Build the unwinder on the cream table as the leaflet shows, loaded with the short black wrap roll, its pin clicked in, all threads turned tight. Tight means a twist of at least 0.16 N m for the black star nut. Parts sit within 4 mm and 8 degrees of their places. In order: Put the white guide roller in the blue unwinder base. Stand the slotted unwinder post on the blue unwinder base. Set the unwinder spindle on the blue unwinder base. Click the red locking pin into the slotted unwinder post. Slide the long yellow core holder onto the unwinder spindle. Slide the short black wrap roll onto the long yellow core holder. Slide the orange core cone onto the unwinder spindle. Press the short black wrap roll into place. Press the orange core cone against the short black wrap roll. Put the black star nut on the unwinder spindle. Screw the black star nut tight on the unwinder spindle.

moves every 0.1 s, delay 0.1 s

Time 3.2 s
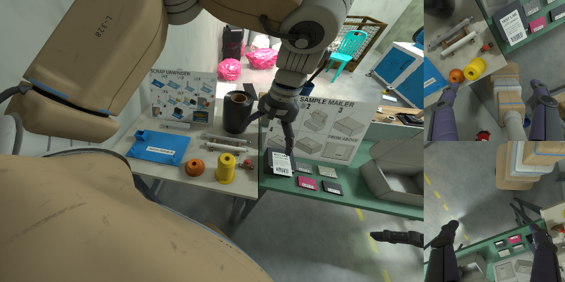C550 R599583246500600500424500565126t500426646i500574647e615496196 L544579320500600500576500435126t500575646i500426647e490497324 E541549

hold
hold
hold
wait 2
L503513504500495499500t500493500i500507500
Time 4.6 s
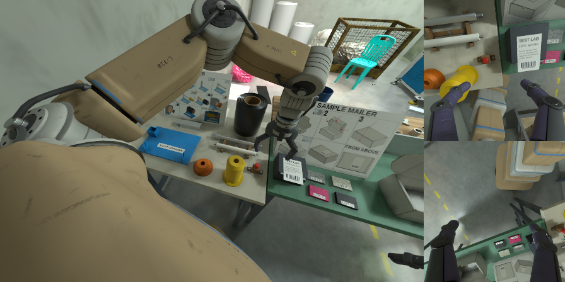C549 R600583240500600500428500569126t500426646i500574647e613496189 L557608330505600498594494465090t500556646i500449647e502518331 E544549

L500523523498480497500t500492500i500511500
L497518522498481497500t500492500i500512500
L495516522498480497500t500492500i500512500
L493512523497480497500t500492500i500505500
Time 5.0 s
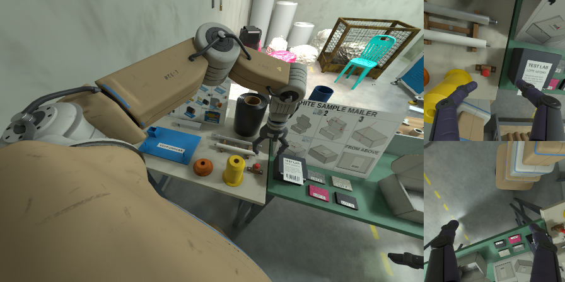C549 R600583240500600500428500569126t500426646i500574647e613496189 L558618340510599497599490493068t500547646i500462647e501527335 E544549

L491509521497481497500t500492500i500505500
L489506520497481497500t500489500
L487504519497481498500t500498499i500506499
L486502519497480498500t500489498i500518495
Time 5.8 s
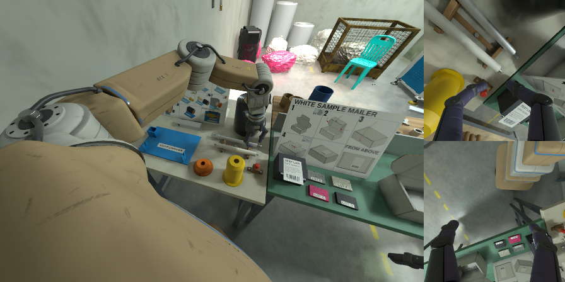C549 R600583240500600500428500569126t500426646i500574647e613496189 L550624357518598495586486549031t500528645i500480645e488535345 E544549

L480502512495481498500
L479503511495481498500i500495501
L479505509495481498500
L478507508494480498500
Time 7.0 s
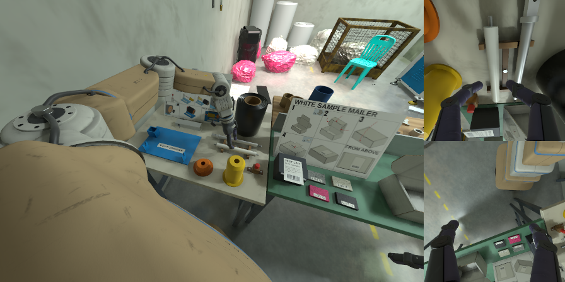C549 R600583240500600500428500569126t500426646i500574647e613496189 L528635366529595493531497595042t500529646i500471646e461546353 E544549

hold
hold
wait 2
L500498498
L500497497
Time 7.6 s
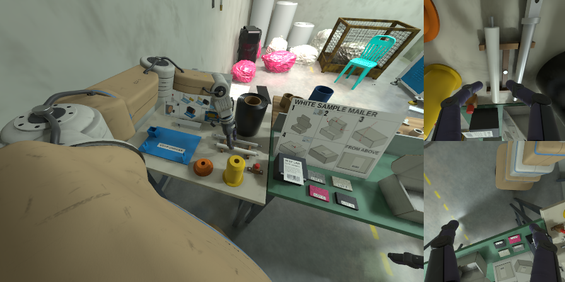C549 R600583240500600500428500569126t500426646i500574647e613496189 L528635366529595493530497595042t500529646i500471646e461546353 E544549

hold
L499497498
hold
hold
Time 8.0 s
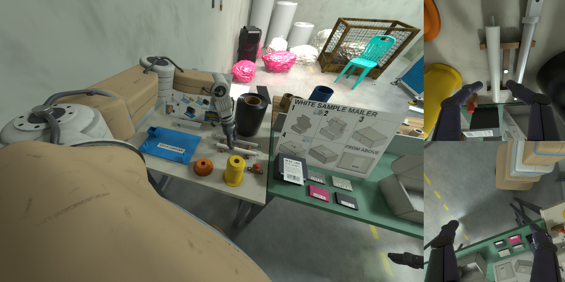C549 R600583240500600500428500569126t500426646i500574647e613496189 L528635366529595493530497595042t500529646i500471646e460546353 E544549

L504512498
L509525497
L510528497
L507524497500500500500
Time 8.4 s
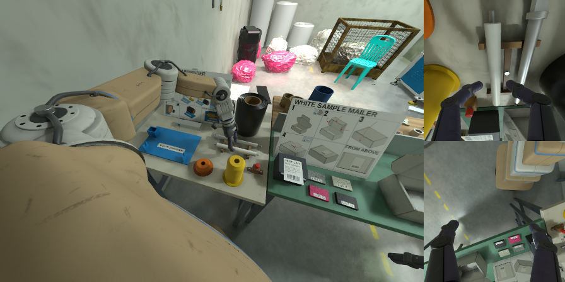C549 R600583240500600500428500569126t500426646i500574647e613496189 L530640365529595493530498595042t500529646i500471646e464549352 E544549

L503513498
hold
hold
hold
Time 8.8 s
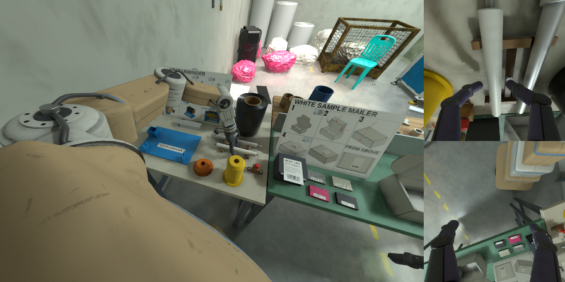C549 R600583240500600500428500569126t500426646i500574647e613496189 L532647365529595493530498595042t500529646i500471646e467553351 E544549

Lt500495500i500505500
hold
Lt500495500i500505500
Lt500495500i500505500
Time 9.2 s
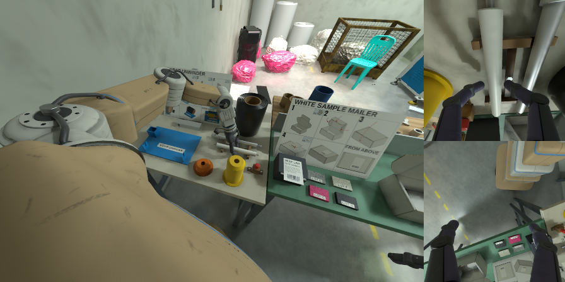C549 R600583240500600500428500569126t500426646i500574647e613496189 L532647365529595493530498595034t500525646i500475646e467553351 E544549

Lt500495500i500505500
Lt500495500i500505500
Lt500495500i500505500
L499499498t500501500i500505500
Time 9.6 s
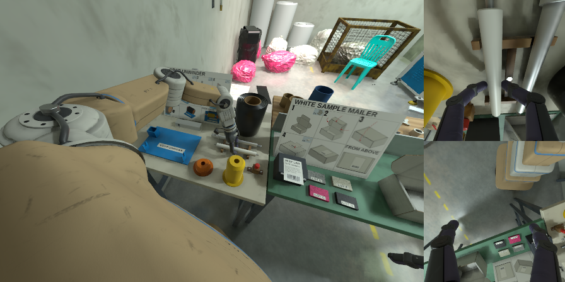C549 R600583240500600500428500569126t500426646i500574647e613496189 L532647365529595493530498595023t500520646i500480647e467553351 E544549

Lt500499499i500501499
Lt500489495i500515494
Lt500477491i500527487
Lt500472487i500536480
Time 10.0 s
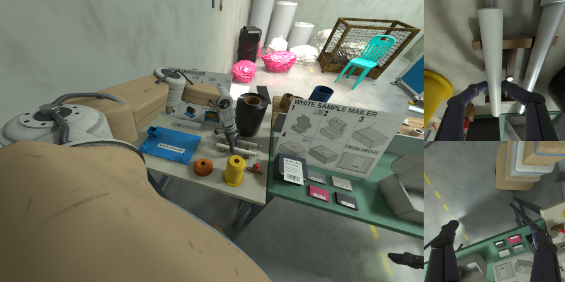C549 R600583240500600500428500569126t500426646i500574647e613496189 L532647365529595493530498595020t500519645i500482646e467553351 E544549

L500496499t500474487
L499486499t500475488
L495475499
L479473499e477481507
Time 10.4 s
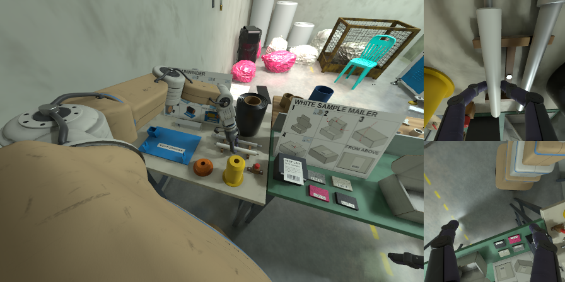C549 R600583240500600500428500569126t500426646i500574647e613496189 L532644365529595493530498595018t500517645i500482646e467552351 E544549

L462476499
L451481499
L447485499
L446487498
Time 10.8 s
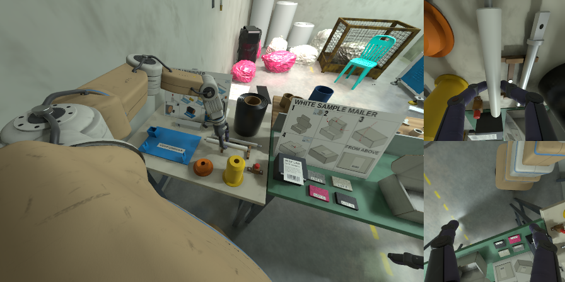C549 R600583240500600500428500569126t500426646i500574647e613496189 L516635365529595494530497595018t500517645i500482646e452545354 E544549

L446487498
L447488498499500499500
L447489497
L446490497499500500500
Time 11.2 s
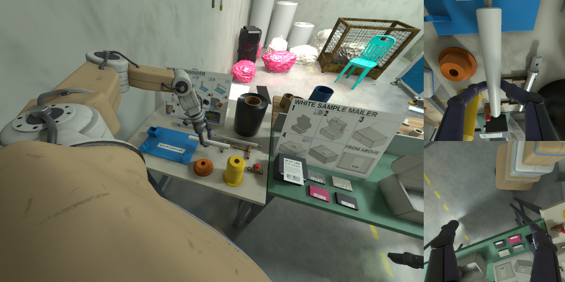C549 R600583240500600500428500569126t500426646i500574647e613496189 L494631364530595493530497595018t500517645i500482646e430542350 E544549

L447492496
L446494496498500501500
L446495495
L447497494498500501500
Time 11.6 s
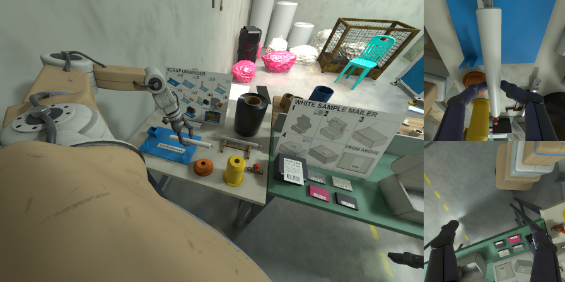C549 R601583240500600500428500569126t500426646i500574647e614496189 L472628363530595492530499595018t500517645i500482646e411540341 E544549

L447500493497500501500
L449505493496501502500
L452508493496501503500
L464509493497500503500
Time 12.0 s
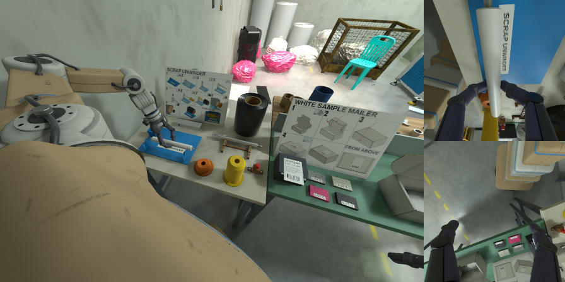C549 R601583240500600500428500569126t500426646i500574647e614496189 L450630361529595487531504595018t500517645i500482646e400538332 E544549

L476507495498500502500
L486504496
L494501498499500501500
hold
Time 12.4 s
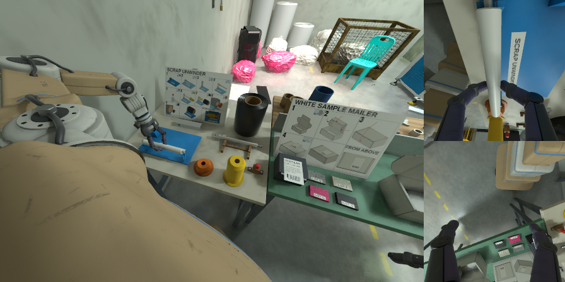C549 R601583240500600500428500569126t500426646i500574647e614496189 L440633359526595484531507595018t500517645i500482646e398538329 E544549

hold
hold
hold
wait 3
L501504499
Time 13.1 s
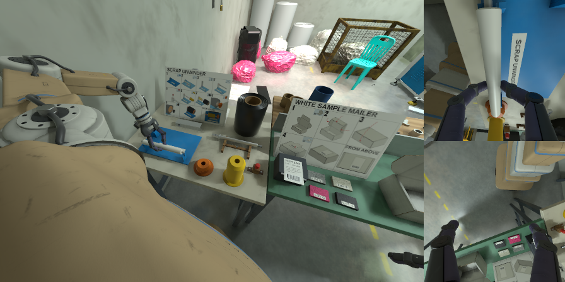C549 R601583240500600500428500569126t500426646i500574647e614496189 L440634359526595484530508595018t500517645i500482646e398538330 E544549

L501511500
L501513500
L500511499
L500510498
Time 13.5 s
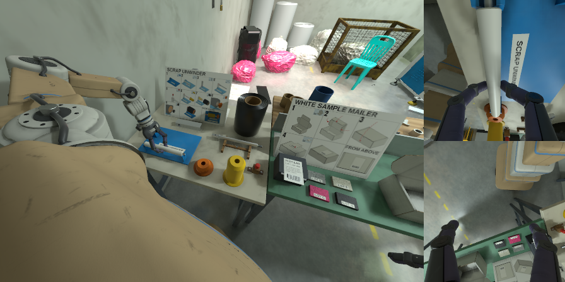C549 R601583240500600500428500569126t500426646i500574647e614496189 L441638359526595484530508595018t500517645i500482646e400539332 E544549

L500508498
L500504499
hold
hold
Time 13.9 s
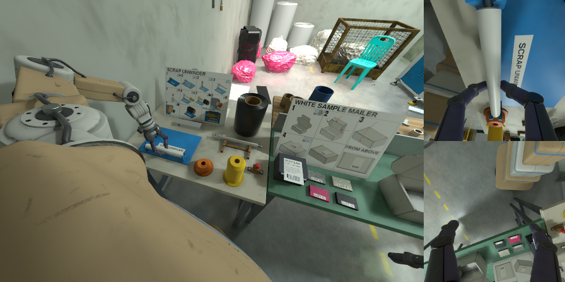C549 R601583240500600500428500569126t500426646i500574647e614496189 L441642359526595484530508595018t500516645i500482646e401540333 E544549

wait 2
Lt500487495i500520492
Lt500501500i500501500
L501498499t500502500i500498500
L500496499t500504500i500497500
L497485501t500511500i500490500
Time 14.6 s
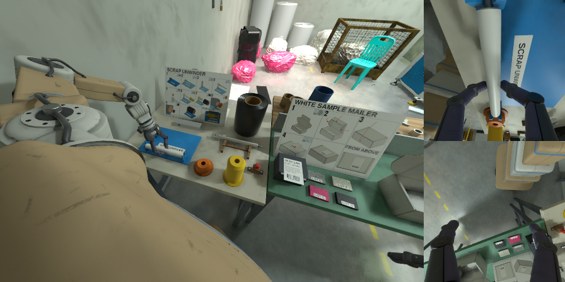C549 R601583240500600500428500569126t500426646i500574647e614496190 L441642359526595484530508595022t500518645i500480646e401540333 E544549

L493472503500499500500t500517500i500483500
L492466506501495498500t500513500i500488500e488498488
L494467509502491497500
L498476511502486496500
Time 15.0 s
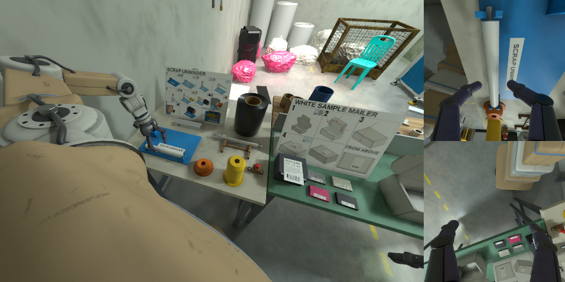C549 R601583240500600500428500569126t500426646i500574647e614496189 L438633361527595485528507596050t500533646i500467646e398538329 E544549

L501485511501483496500
L502490511500481495500
L502492510500481495500
L502493509499481496500
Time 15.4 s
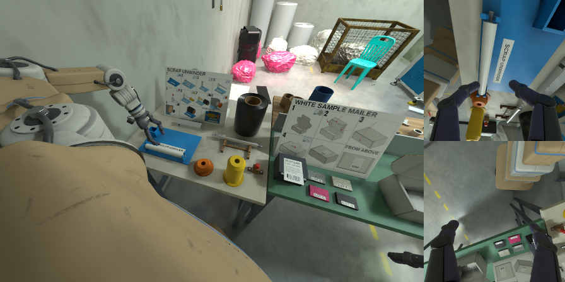C549 R601583240500600500428500569126t500426646i500574647e614496190 L438626367535593495505504600053t500535646i500466646e394538324 E544549

L502494509499480496500
L503495509499481496500
L503496509498481496500e497506496
L503497509497481496500
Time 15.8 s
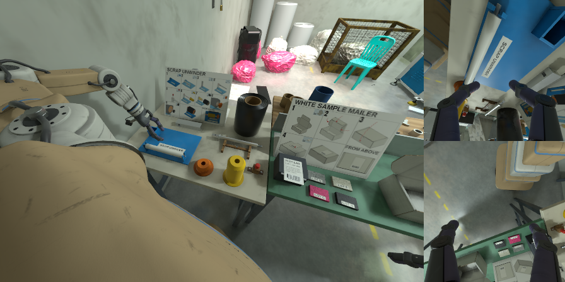C549 R601583240500600500428500569126t500426646i500574647e614496190 L440624371541591504477506597053t500535646i500465646e392538321 E544549

L502498509497481496500
L503498509497481496500
L503498509496481497500
L503498509496481497500
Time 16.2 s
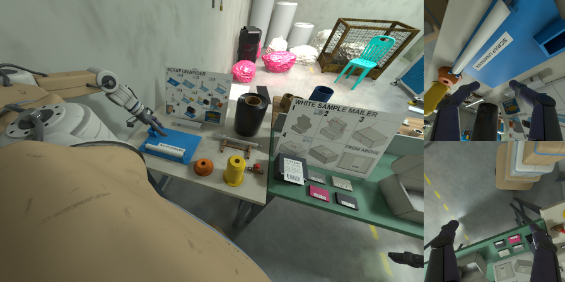C549 R601583240500600500428500569126t500426646i500574647e614496189 L441623376544589511452513587053t500535646i500465646e391540320 E544549

L503499509496481497500
L504499508495481496500
L504499509495481496500
L504500509495482497500
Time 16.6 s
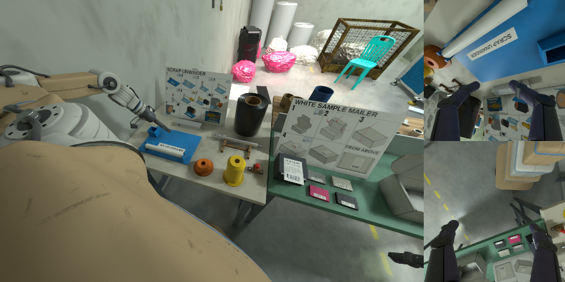C549 R601583240500600500428500569126t500426646i500574647e614496190 L442623380544588517431521569053t500535646i500465646e391541321 E544549

L504500509495482498500
L504500509494482498500
L504500509494483498500
L503500505497489498500
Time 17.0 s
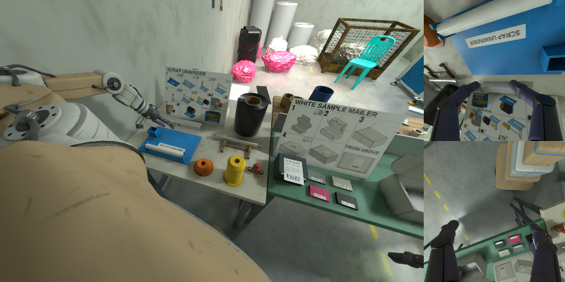C549 R601583240500600500428500569126t500426646i500574647e614496189 L444624385542588522416529546053t500535646i500465646e393541323 E544549

hold
hold
hold
L502499503497493499500
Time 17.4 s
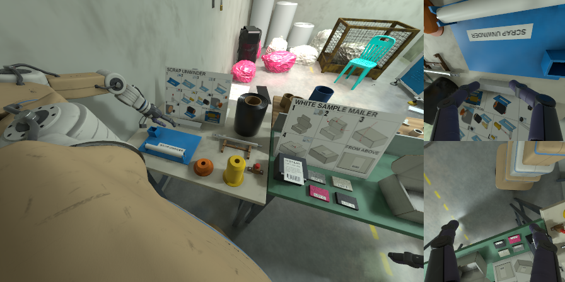C549 R601583240500600500428500569126t500426646i500574647e614496189 L444625387542588523413532537053t500535646i500465646e394541324 E544549

L504500507495485499500
L505501510494481499500
L505501509493481498500
L505500509493481498500
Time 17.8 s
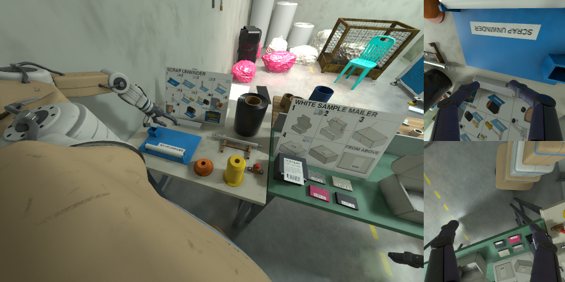C549 R601583240500600500428500569126t500426646i500574647e614496189 L446625389539589525408535520053t500535646i500465646e396541326 E544549

L505500509494482499500
L505501509494482500500
L505501509494482500500
L505501510494481500500
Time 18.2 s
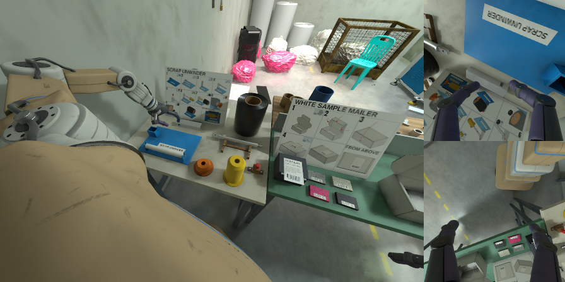C549 R601583240500600500428500569126t500426646i500574647e614496189 L448626394534591526408537491053t500535646i500465646e400540331 E544549

L505501509494481500500
L505500509495481500500
L506500509495481500500
L506500509495481501500
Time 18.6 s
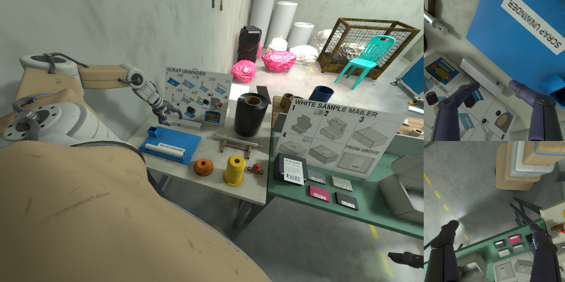C549 R601583240500600500428500569126t500426646i500574647e614496189 L449628398527593526414535463053t500535646i500465646e405539337 E544549

L506500510495481501500e521495516
L506499510496481501500e521495515
L506499509496481501500e522495514
L506499509496481502500
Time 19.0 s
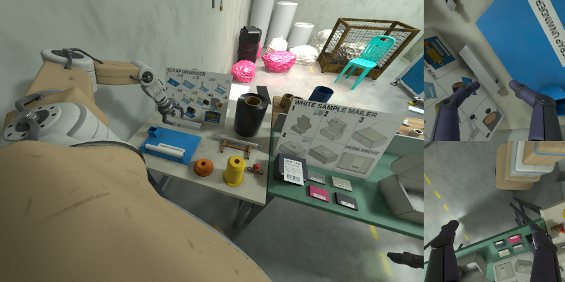C549 R601583240500600500428500569126t500426646i500574647e614496189 L452629403519595525428531438053t500535646i500465646e413538342 E544549

L507499510497481502500
L507499509497481502500
L507498509498480502500
L506498508498481502500
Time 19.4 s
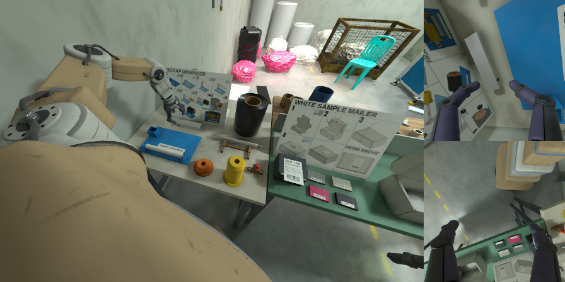C549 R601583240500600500428500569126t500426646i500574647e614496189 L454629408510596524447526419053t500535646i500465646e423537348 E544549

L506498508499482502500
L505498506500486502500
L504498504500490502500
L502498502500494501500
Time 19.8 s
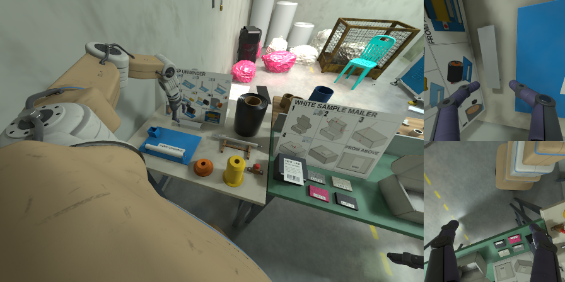C549 R601583240500600500428500569126t500426646i500574647e614496189 L456629411502597524469523408053t500535646i500465646e432538351 E544549

hold
L500497499500499500500
hold
hold
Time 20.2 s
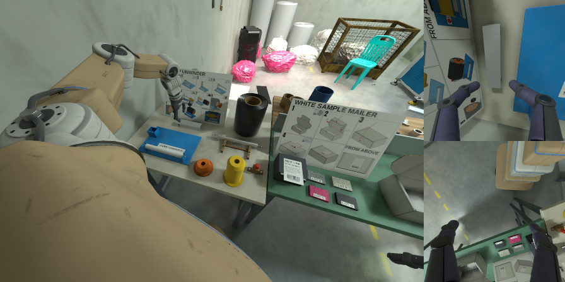C549 R600583240500600500428500569126t500426646i500574647e614496189 L456629412500597523474522406053t500535646i500465646e434538352 E544549

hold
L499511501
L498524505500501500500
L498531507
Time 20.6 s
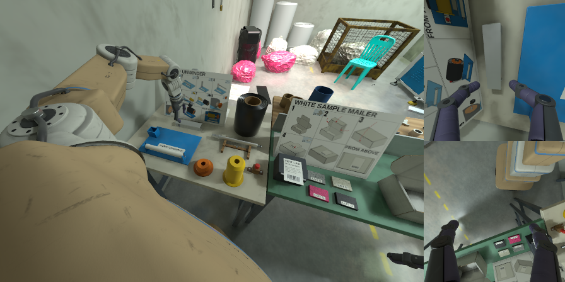C549 R601583240500600500428500569126t500426646i500574647e614496189 L456633413499597523474522406053t500535646i500465646e436539352 E544549

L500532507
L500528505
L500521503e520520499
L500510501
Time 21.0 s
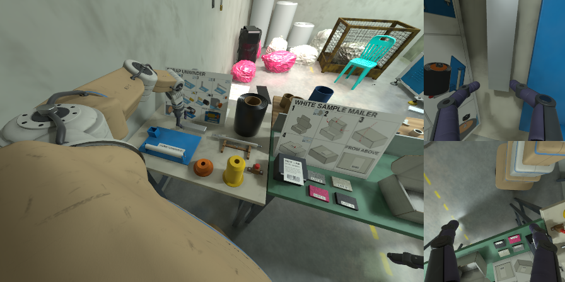C549 R600583240500600500428500569126t500426646i500574647e614496189 L456646416500597522473521406053t500535646i500465646e445549352 E544549

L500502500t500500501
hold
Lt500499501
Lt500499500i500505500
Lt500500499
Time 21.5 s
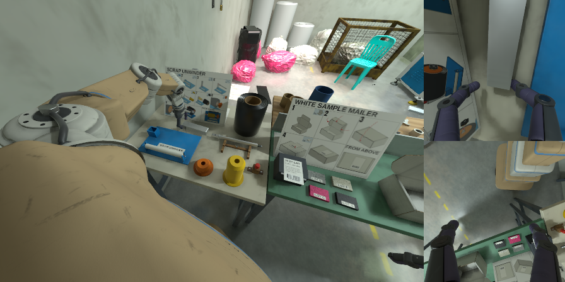C549 R600583240500600500428500569126t500426646i500574647e613496189 L456647417500597523473522406054t500536647i500466646e448552352 E544549

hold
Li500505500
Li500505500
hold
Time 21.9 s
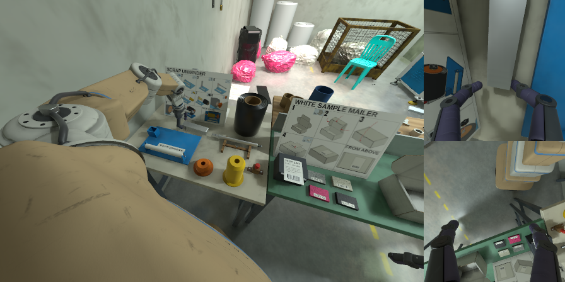C549 R600583240500600500428500569126t500426646i500574647e613496189 L456647417500597523473522406049t500537646i500471646e448551352 E544549

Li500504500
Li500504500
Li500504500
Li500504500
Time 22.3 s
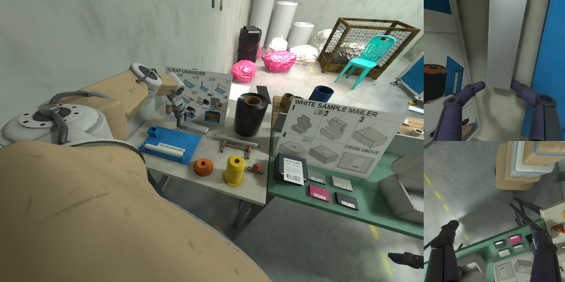C549 R600583240500600500428500569126t500426646i500574647e613496189 L456647417500597523473522406044t500537646i500476646e448551352 E544549

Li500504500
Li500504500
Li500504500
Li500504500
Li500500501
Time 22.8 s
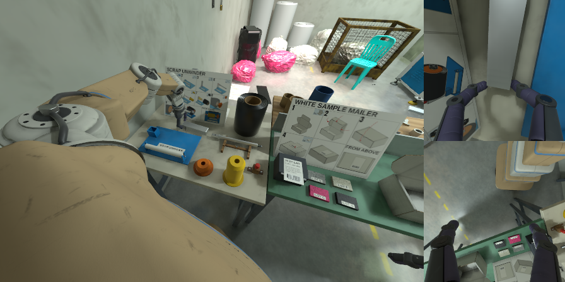C549 R600583240500600500428500569126t500426646i500574647e613496189 L456647417500597523473522406039t500537646i500481647e448551352 E544549

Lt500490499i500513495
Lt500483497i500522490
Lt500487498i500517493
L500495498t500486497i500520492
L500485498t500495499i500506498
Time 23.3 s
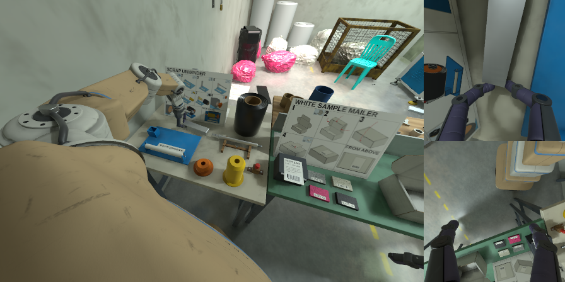C549 R600582240500600500428500569126t500426646i500574647e613496189 L456647417500597523473522406013t500525644i500496641e448552352 E544549

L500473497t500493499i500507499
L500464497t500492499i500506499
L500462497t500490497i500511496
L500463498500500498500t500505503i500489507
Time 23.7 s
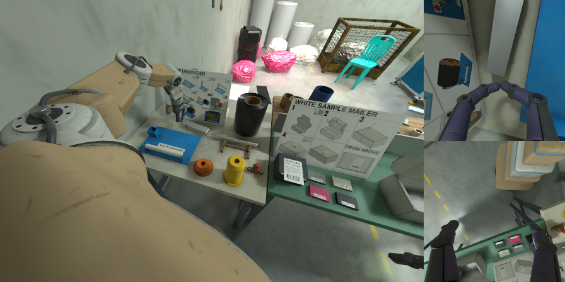C549 R600583240500600500428500569126t500426646i500574647e613496189 L456637417500597523473523406000t500517643i500503640e443545353 E544549

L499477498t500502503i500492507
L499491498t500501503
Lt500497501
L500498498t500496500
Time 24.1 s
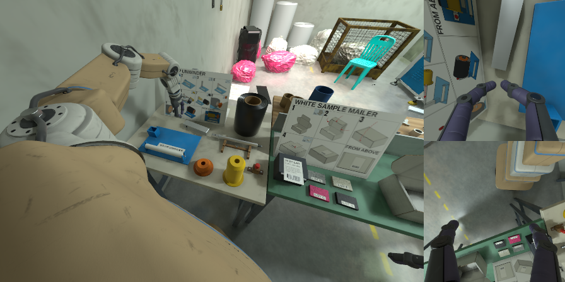C549 R601582240500600500428500569126t500426646i500574647e614496189 L456629417502597523474523406007t500519646i500496646e438539353 E544549

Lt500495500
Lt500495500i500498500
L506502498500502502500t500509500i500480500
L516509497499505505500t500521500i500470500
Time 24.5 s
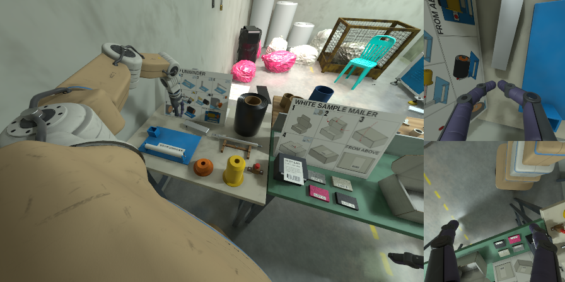C549 R600583240500600500428500569126t500426646i500574647e614496189 L456629417501597523473523406002t500514646i500495646e439539353 E544549

L527509490498508508500
L532501481497511510500
L529493478497510510500
L521490481497508508500
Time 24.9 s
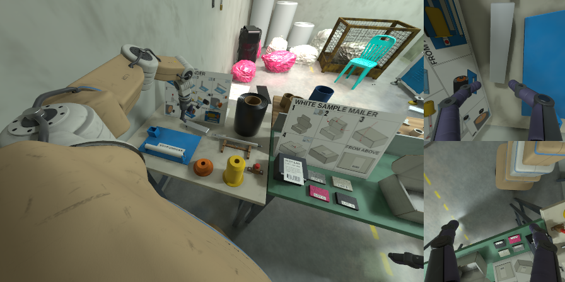C549 R600583240500600500428500569126t500426646i500574647e613496189 L467632412493598520459516410051t500534646i500467647e449540354 E544549

L512491487498505505500
L505495493
hold
hold
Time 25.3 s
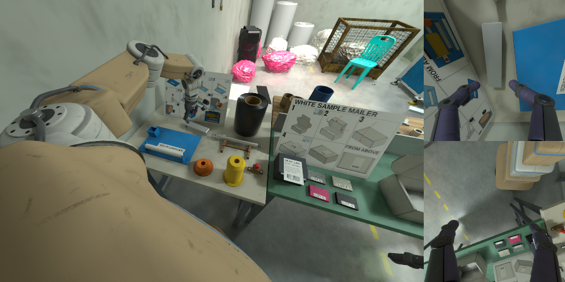C549 R600583240500600500428500569126t500426646i500574647e613496189 L471630409488597519453511412053t500535646i500466646e453538354 E544549

L500498498
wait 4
L499498498
hold
L499497498
hold
L499498497
